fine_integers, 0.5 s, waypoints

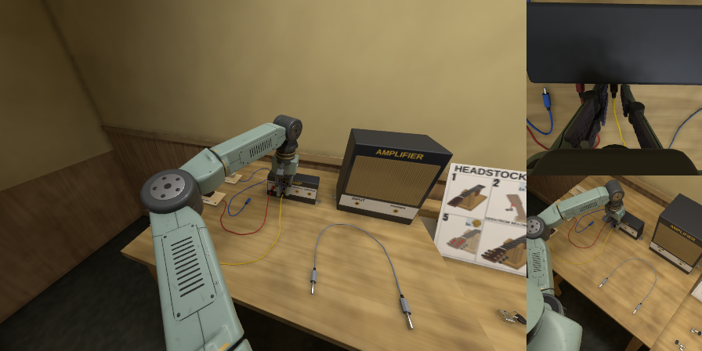R 796 -34 65, 7 -2 -100, -25 -97 0, 18. Base. Camera 246 6 463, 85 6 -52, 7 -100 0
79564,-3377,6468,31031,-4007,1138,1818,0,0,0

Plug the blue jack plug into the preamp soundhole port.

78778,-852,8984,31038,-3906,1132,2817,-36,-11,1
